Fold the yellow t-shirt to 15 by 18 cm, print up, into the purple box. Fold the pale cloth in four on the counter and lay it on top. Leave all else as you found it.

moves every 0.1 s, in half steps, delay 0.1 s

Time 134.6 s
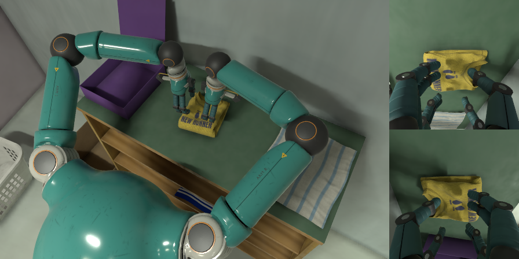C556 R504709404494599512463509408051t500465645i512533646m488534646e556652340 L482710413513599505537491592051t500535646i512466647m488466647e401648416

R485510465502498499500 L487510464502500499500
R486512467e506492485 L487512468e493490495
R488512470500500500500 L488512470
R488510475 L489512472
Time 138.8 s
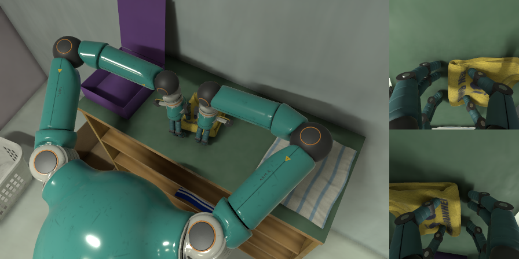C556 R498724393493599512463508407052t500465645i512534646m488534646e560657339 L478725400512599504537492593051t500535645i512467647m488466647e401652418

R503506505t500522494i500483496m500484496 L501506506t500480495i500515497m500515497
R502506503t500525492i500481495m500481495 Lt500478494i500517497m500516497
R501506502500500500500t500515496i500488497m500488497 L501504502502500499500t500480494i500516496m500516497
Rt500504500i500495500m500495500 L502504503t500507504i500496502m500496502
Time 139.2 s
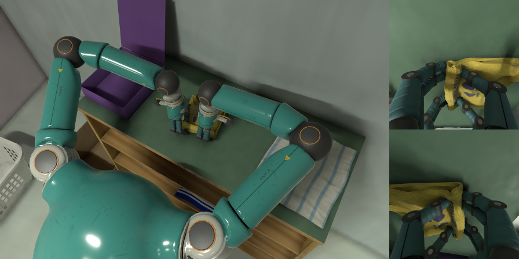C556 R498725394493599512463508408014t500486640i512517643m488517643e560658340 L478726401512599504537492593017t500516641i512481644m488481644e401652418

R501504502t500497503i500501502m500502502 L502504503t500516506i500489504m500489504
R502504503502502499500t500492504i500505503m500505503 L502504503502500499500t500517506i500489504m500489504
R503506505t500489505i500507503m500507503 L501506506t500513504i500494502m500496501
R503506505502500499500i500505502m500505502 L501508506502500499500t500505502i500497501
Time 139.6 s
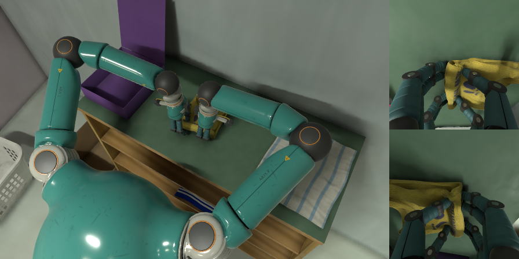C556 R498725395494599513462510408017t500485642i512519645m488519645e560658340 L479726402514599506537490592032t500525645i512477646m488474647e401652418

R503508505502500499500t500491504m500502501 L501508506502500499500t500492498i500505499m500507498
R503508505502500499500t500494503 L501508506502500499500t500482494i500511497m500513496
R505508504502500499500t500503499i500495499m500494498 L501506506502500499500t500475490i500518495m500519494
R505506504502500499500t500512496i500489497m500488496 L500504504502500499500t500473488i500520493m500520493
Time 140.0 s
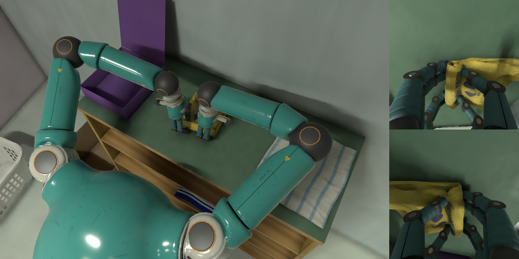C556 R499724395495599515463512408025t500480644i512522646m488522647e560657340 L479726403514599507537488592017t500517643i512483644m488482644e401652418

R504506503502500499500t500517493i500485495m500485495 L501504502503500498500t500483493i500514496m500513496
Rt500513496i500489497 L501504502t500490496i500508498m500508498
R502506499t500506499i500495499m500495499 Lt500495499i500504500m500504500
R503506501500502500500t500502501i500498501m500499501 L501506502501498502500t500498501i500502501m500501501
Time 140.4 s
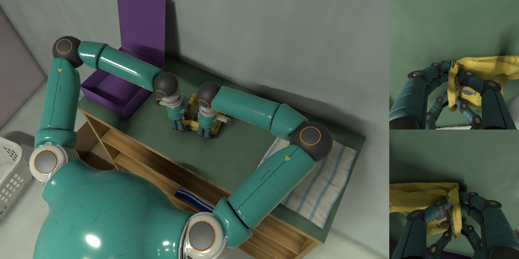C556 R499725396495598517463514408007t500488642i512513644m488512644e560657339 L479726403516598509537486592006t500511642i512488644m488488644e401652418

Rt500500501i500499501m500500501 Lt500500501i500500501m500500501
R502506499499500498500t500499502i500500501m500500501 L501506502500500500500t500501502m500500501
Rt500498501 Lt500502501i500500501
Rt500498501 Lm500500501
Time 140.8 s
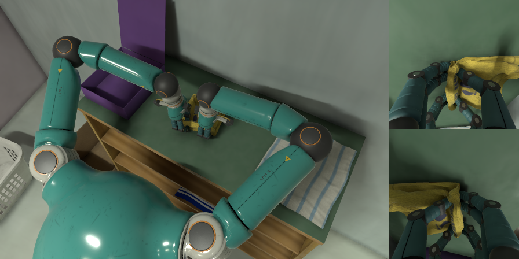C556 R499724396496598518462515409010t500488643i512515646m488515646e560657339 L479726403515598510536485592009t500512643i512486645m488486645e401652418

Rt500499501 Lt500501501
R503506501500500500500t500503500i500495499m500495499 Lt500497500i500503499m500503499
Rt500510497i500490497m500490497 L501506502t500492497i500507497m500508497
Rt500518491i500483493m500483493 L501506502500500500500t500484492i500515494m500515494
Rt500524486i500479490m500479490 Lt500477487i500521491m500520491
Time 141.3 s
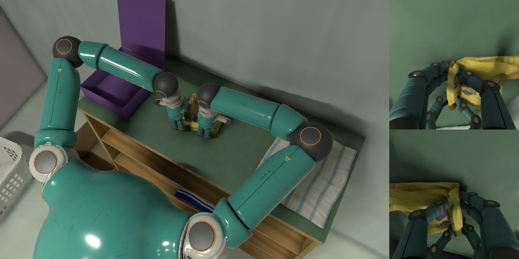C556 R499724396496598518463515409007t500489643i512513646m488513645e560657339 L479726403516598510536485592007t500511643i512487645m488487645e401652418

Lt500477487m500519491
R502506499500500500500t500523487 L500504500500500500500
Lt500477487m500519491
hold
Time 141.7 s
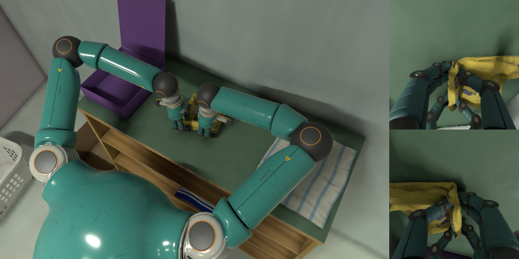C556 R499724396496598519462516409004t500490642i512511645m488511645e560657339 L479726403516598511536484592004t500511643i512490645m488489645e401652418

hold
hold
L500506500
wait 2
R502500499 L499500503501500502500
R502492499499502498500 L499492503
R502486499501502497500 L502486503502500499500
R500480500t500520489i500483492m500483492 L502480503t500479488i500517492m500517492
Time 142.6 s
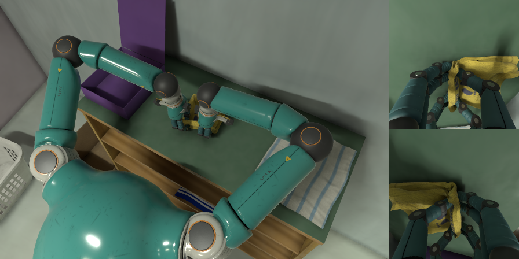C556 R499723396497598519462516409004t500490642i512511645m488511645e560656339 L479725404515598511537484592004t500510643i512490645m488489645e401651418

R500476500502500499500t500515493i500488495m500487495 L500476504502502499500t500484493i500513495m500512495
R501472502503500498500t500509496i500493497m500492497 L500472504503502501500t500490496i500508497m500508497
R501470502503502498500t500508497i500494498m500493498 L503470505504502500500t500491497i500507498m500507498
R499468503503502498500 L503468505503502498500m500507497
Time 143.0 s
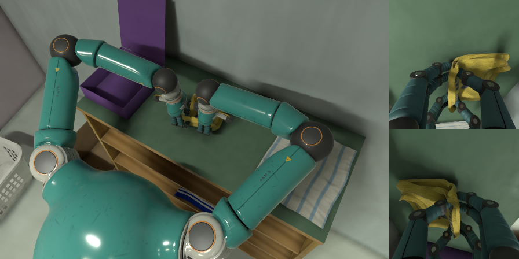C556 R499719396498598520462518409004t500490643i512511645m488511645e559655338 L479720404516598513537482591005t500511643i512489645m488489645e400649417

R500468504503502498500 L501466506503502498500t500490496m500508497
R501466506503502498500t500510496m500492497 L501464506503502498500i500509497
R503464505503502498500i500493497e497480490 L502464508503502498500
R503462505503500498500e495478491 L503462510504502500500
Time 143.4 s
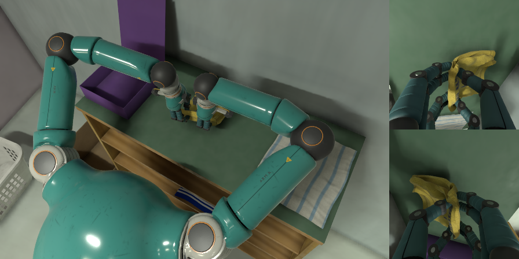C556 R500711397499597523461521411005t500489644i512511645m488511645e558651337 L480712406518597515538479590005t500511644i512489646m488488646e398646415

R505462509503502498500e494482494 L506460510504502500500t500489496
R504462511503502498500e493482495 L506460510503502498500
R504462511505502497500e494486497 L504462511505502497500m500509497
R504460511505502497500e494486497 L504460511505502497500t500489495
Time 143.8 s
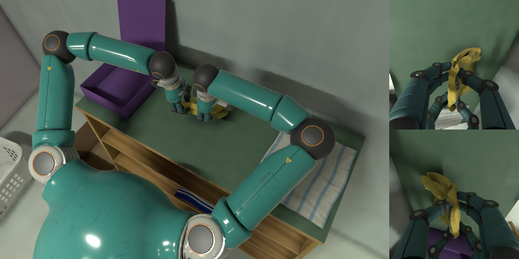C556 R500704399501597525460524411005t500489644i512511645m488511645e557648336 L481705408519597517539476589005t500511644i512489646m488488646e398644414

R504460511503502498500 L504460511505502497500i500509497
R503460510503502498500 L504460511
R500460509505502497500 L503458510503502498500i500510496m500510496
R500460509506502499500 L502460508506502499500t500488495
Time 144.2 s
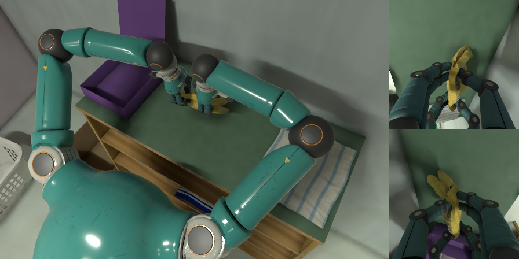C556 R501694402503596529459528413005t500489644i512511645m488511645e555644335 L482695411521596521540472587005t500511644i512489646m488488646e397640412

R499462507505502497500 L499462507506502499500
R501462506503502498500 L499462507503502498500e497500499
R498464505503502498500 L499462507503502498500e498502501
R498464505503502498500 L499466507505502497500
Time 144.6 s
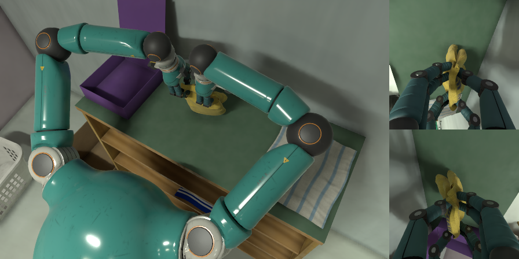C556 R501686403505595532458531414005t500489644i512511645m488511645e554642335 L482687412522595523541469586005t500511645i512489646m488488646e397639411

R498464505505502497500e488480495 L501466506
R498468505 L498466505503502498500
R498472505503500498500 L498470505503502498500
R497474504503502498500e496498505 L498472505e500500500
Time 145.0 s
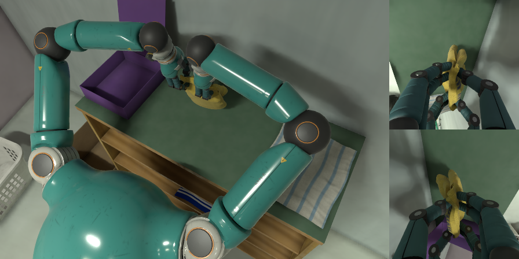C556 R501678404506594535458534416005t500489644i512511645m488511645e551638335 L482679414524593526542466584005t500511645i512489646m488488646e396638410

R499474503503502498500e497502506 L499476503503500498500e504504503
R499478503e497504506 L499478503e504504503
R499482503502500499500 L499482503502502499500e503502501
R499486503 L499486503
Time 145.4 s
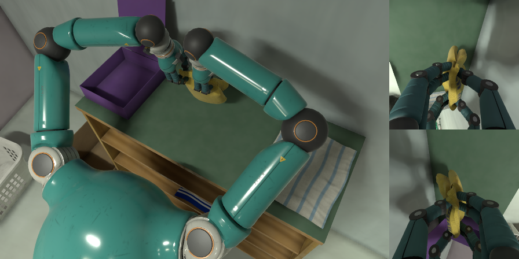C556 R501673405508593536458536417005t500489644i512511645m488511645e550638336 L482674415526593528542463583005t500511645i512489646m488488646e396638411

R498492501502500499500 L498492501
L500496500502500499500
hold
hold
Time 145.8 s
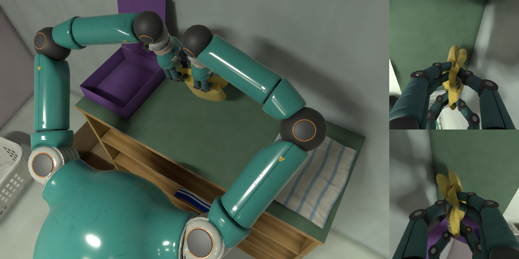C556 R500672405508592537458537417005t500489644i512511645m488511645e550638336 L482673415526592528542463583005t500511645i512489646m488488646e396638411

hold
hold
hold
hold
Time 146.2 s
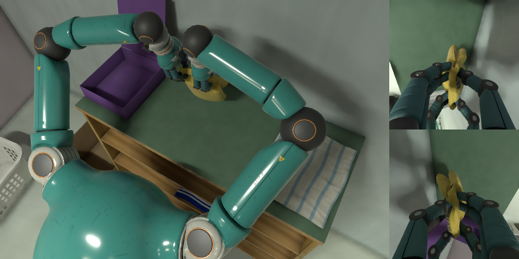C556 R500672405508592537458537417005t500489644i512511645m488511645e550638336 L482673415526592529542463583005t500511645i512489646m488488646e396638411

hold
hold
hold
hold
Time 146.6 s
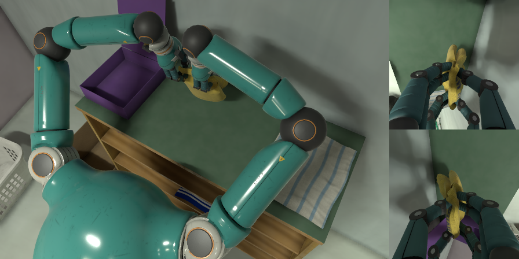C556 R501672405508592537458537417005t500489644i512511645m488511645e550638336 L482673415526592529542463583005t500511645i512489646m488488646e396638411

hold
hold
hold
hold
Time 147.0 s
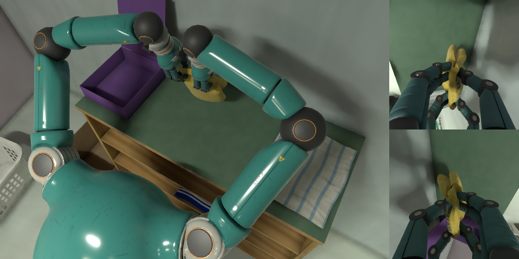C556 R501672405508592537458537417005t500489644i512511645m488511645e550638336 L482673415526592529542463583005t500511645i512489646m488488646e396638411

hold
hold
hold
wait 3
R493496504 L492496502
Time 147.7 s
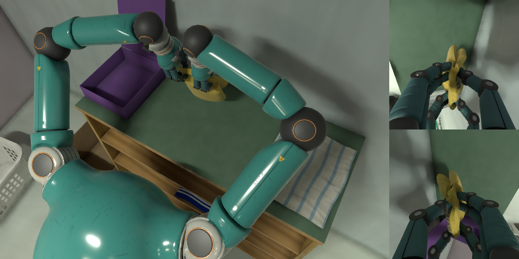C556 R501672405508592537458537417005t500489644i512511645m488511645e550638336 L482673415526592529542463583005t500511645i512489646m488488646e396638411

R485490506 L484492504
R478486510 L477488508
R475484512 L474486510
R471484514501500502500 L470484512
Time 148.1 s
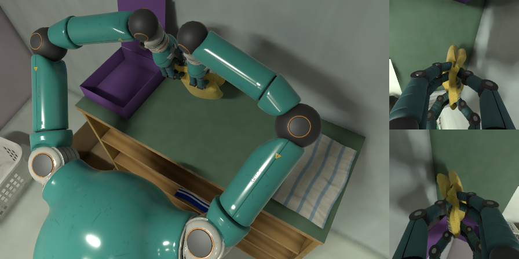C556 R496669407508593537458537417005t500489644i512511645m488511645e546636339 L478670417526592528542462583005t500511645i512489646m488488646e392638411

R467484514 L465484515
R463486516503500501500 L461486517
R461488520 L460488518
R459490521e462488519 L461490520
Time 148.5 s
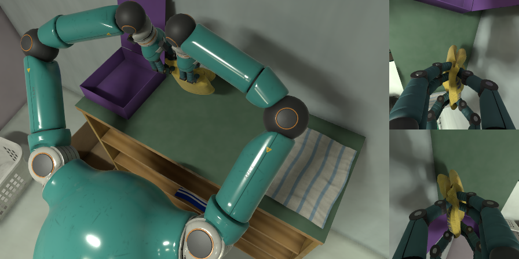C556 R490666410507592538457537418005t500489644i512511645m488511645e541635342 L471668420526592529542462583005t500511645i512489646m488488646e387639411

R459492521500498500500e461488520 L459492521
R459494521e461492520 L459496521
R461496520 L459496521
R463498520 L461496520501498502500
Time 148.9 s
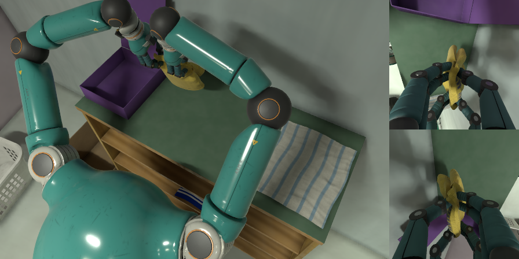C556 R480665415507592538458537417005t500489644i512511645m488511645e531633347 L461666424526592528542463583005t500511645i512489646m488488646e377641410

R463496520 L462496519
R467498519 L467498519
R470498517 L470498517
R476498514 L476498514
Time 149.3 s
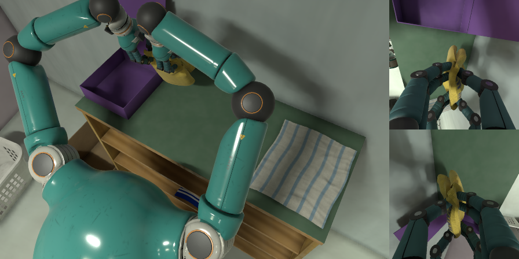C556 R473665419507592538458537417005t500489644i512511645m488511645e523633351 L454665428526592529541462583005t500511645i512489646m488488646e372643410

R483498510 L481500511
R491500505 L490500506
hold
R500500500
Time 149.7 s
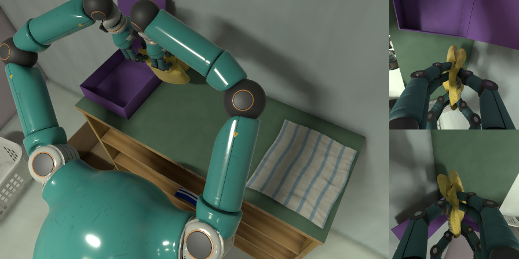C556 R470664420507592538458537417005t500489644i512511645m488511645e521633352 L451665430525592529542462583005t500511645i512489646m488488646e370644410

hold
hold
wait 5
B500503499
B501508498
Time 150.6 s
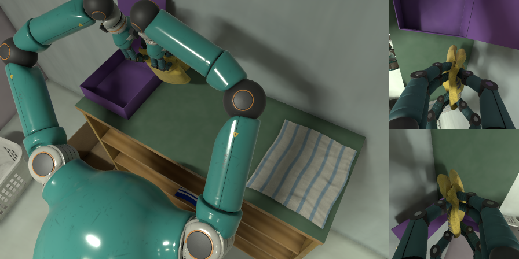C556 R470664420507592538458537417005t500489644i512511645m488511645e521633352 L451665430525592529542462583005t500511645i512489646m488488646e370644410

B502513497
L497502502499500498500 B503518496
B503522495
L498500501 B504525494
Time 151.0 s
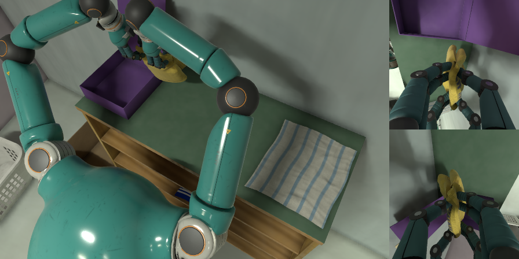C556 R466664424507592538457537418005t500489644i512511645m488511645e515633356 L447666434526592529542462582005t500511645i512489646m488488646e365644415

Ri500493498 B504529493
B505532492
B505534491
Rm500491497 B505536491
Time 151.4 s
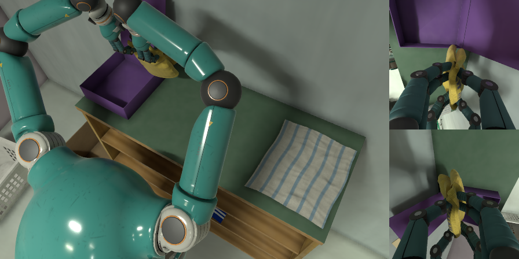C556 R457664431508592538455537419005t500489644i512511645m488511645e506633361 L439665441527592528544462581005t500511645i512489646m488488646e356644424

B505537491
Ri500492497 B506538491
B506538491
B506537490
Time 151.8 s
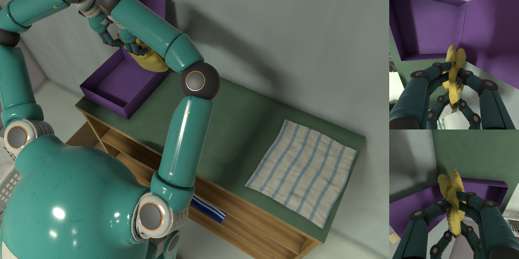C556 R448664440509592538453537420005t500489644i512511645m488511646e494633369 L429665450528592527546462580005t500511645i512489646m488488646e346644435

B505536491
B505535491
B505533492
B504530493
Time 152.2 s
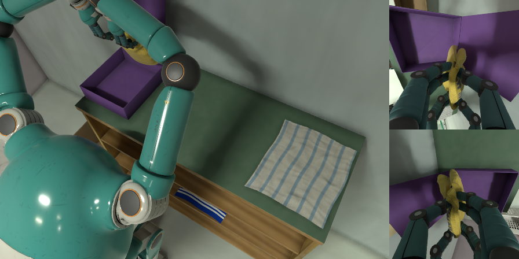C556 R439664448510592537451537421005t500489644i512511645m488511646e483633376 L421665459528592526549462579005t500511645i512489646m488488646e338644446

B504526494
B503523494
B503519495
B502515496
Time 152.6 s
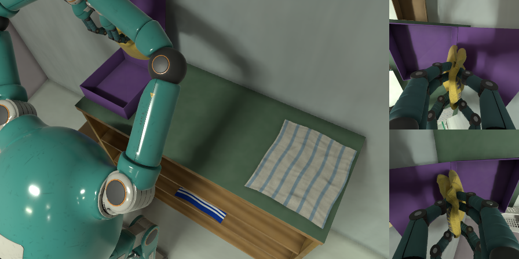C556 R434664454511592537450537422005t500489644i512511645m488511646e477633380 L416666465529592526550462578005t500511645i512489646m488488646e333644452

B502510498
B501505499
hold
hold
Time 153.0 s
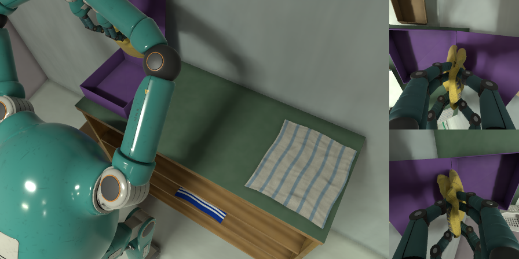C556 R431664456511592537449537422005t500489644i512510645m488511646e474633382 L413666467529592526550463578005t500511645i512489646m488488646e330644456

hold
hold
hold
hold
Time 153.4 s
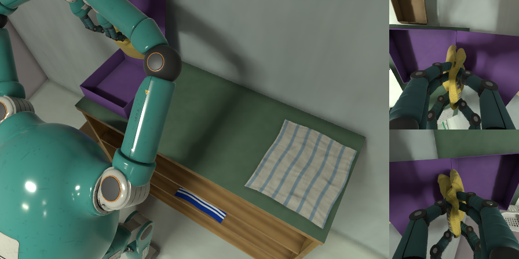C556 R431664456511592537449537422005t500489644i512510645m488511646e474633382 L414666467529592526550462578005t500511645i512489646m488488646e330644456

hold
hold
hold
hold
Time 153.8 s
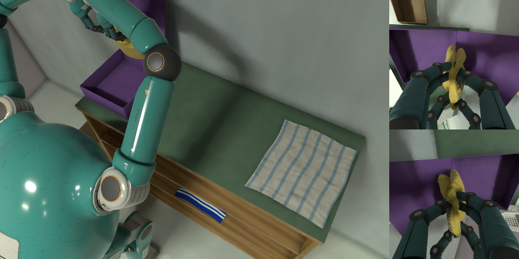C556 R432664456511592537449537422005t500489644i512510645m488511646e474633382 L414665467529592526550462578005t500511645i512489646m488488646e330644456

hold
hold
hold
hold
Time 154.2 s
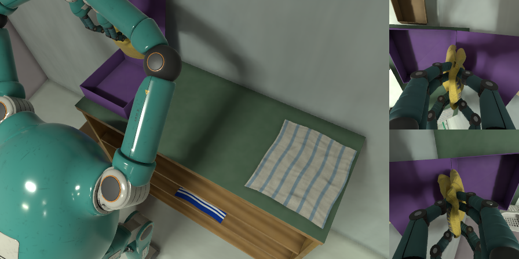C556 R432664456511592537449537422005t500489644i512510645m488511646e474633382 L414665467529592526550462578005t500511645i512489646m488488646e330644456

hold
hold
hold
hold
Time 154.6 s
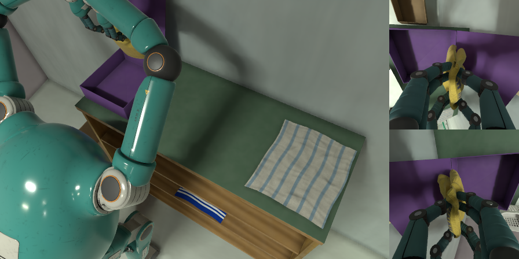C556 R432664456511592537449537422005t500489644i512510645m488511646e474633382 L414665467529592526550462578005t500511645i512489646m488488646e330644456

hold
R497502495 L497502495
R493506490502500499500 L494506492502500499500
R491508487 L491508487
R490510485502500499500 L490510485502500499500
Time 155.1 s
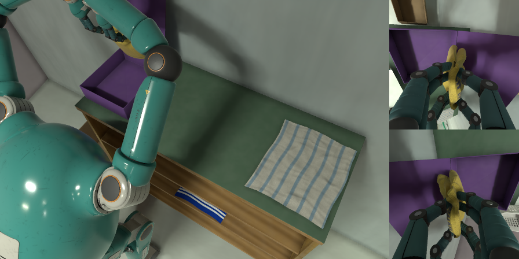C556 R431665455511592537449538423005t500489644i512510645m488511646e475633382 L413666466529592526550462578005t500511645i512489646m488489646e329644456

R490514485502500499500 L488514484502500499500
R490516485503498498500 L490516485502500499500
R490518485 L490516485503500498500
R490518485502500499500e510510503 L491518487
